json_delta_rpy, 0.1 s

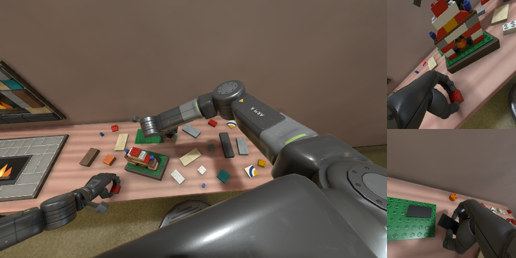R 490 -36 47, -1 4 -100, 70 -72 -3, 16, tips 17 25 107, 17 67 108, 6 45 63, -10 43 56, -22 41 51. L 314 251 25, 0 0 -100, -90 43 0, 26, tips 15 -25 124, 24 -67 125, 6 -66 125, -10 -43 56, -22 -42 51. Base. Head -20 54. Camera 61 -23 663, 55 -20 -81, -34 -94 0

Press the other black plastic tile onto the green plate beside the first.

{"right": {"position": {"x": 12.7, "y": 18.4, "z": -1.9}, "rotation": {"roll": 0.1, "pitch": -0.1, "yaw": 4.2}, "grip": 0.01}, "left": {"grip": 0.12}}
